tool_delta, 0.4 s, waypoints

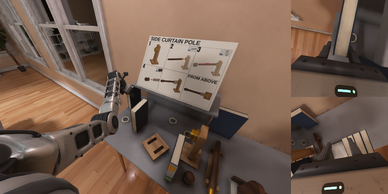R 488 254 24, 35 87 36, 72 0 -70, 54. L -115 440 612, 29 87 40, 81 0 -58, 51. Base. Head 24 37. Camera 1359, 0 60 80, 100 0 0

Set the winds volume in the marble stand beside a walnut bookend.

R500500500 L500499499500500500460 B500500500
